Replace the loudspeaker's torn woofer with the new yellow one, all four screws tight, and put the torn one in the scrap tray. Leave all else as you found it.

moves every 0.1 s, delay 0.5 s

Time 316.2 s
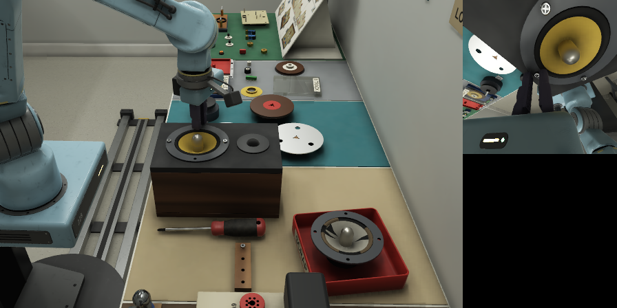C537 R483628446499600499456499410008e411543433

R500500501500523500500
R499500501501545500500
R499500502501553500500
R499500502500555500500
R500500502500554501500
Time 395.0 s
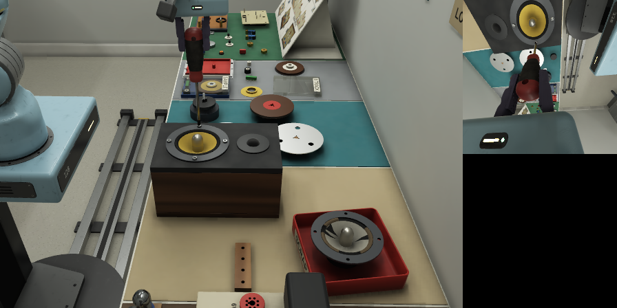C537 R479587446500600496400500503031e405504459

hold
hold
R502504502500522500500
R504504505501543500500
R506504505501553500500
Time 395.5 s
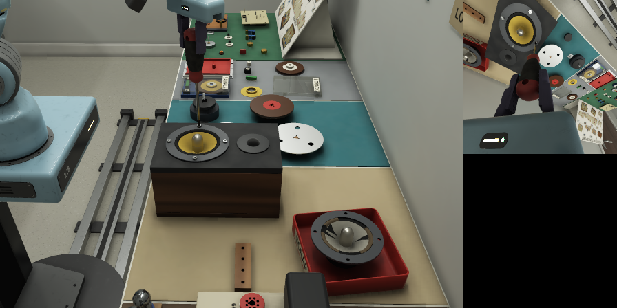C537 R480587449497600497427500569031e407504461

R507504504501555500500
R507504503501557500500
R508504502501556500500
R506504501501542500500e508503509
R503504500501520500500
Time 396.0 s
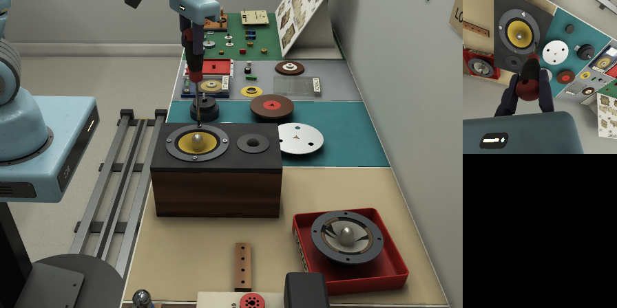C537 R481587450497600498452500588031e408504462

hold
R500504500501502500500
hold
R502504500501510500500
R503504499501524500500
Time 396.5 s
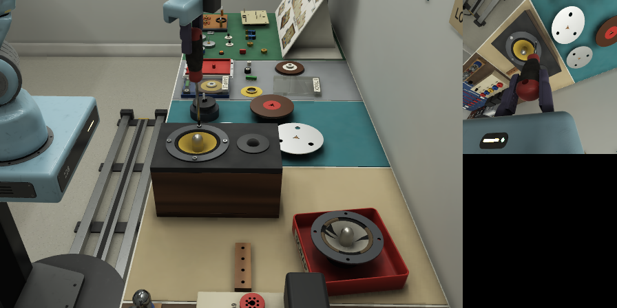C537 R484587451496600501542500591031e412506465

R504504499501533500500
R504504498501536500500
R503504499501527500500
R502504499501514500500
hold
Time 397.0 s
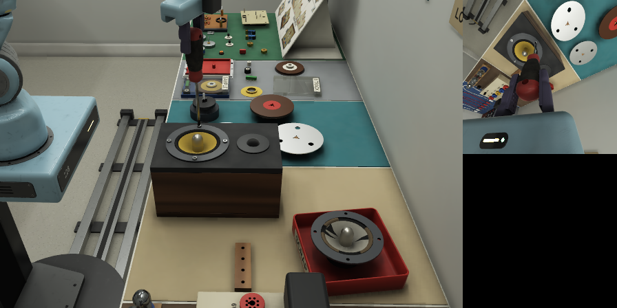C537 R484587451497600502551500586031e412506466

hold
hold
R500502501501497500500
R499499501501493500500
R499494501500491500500
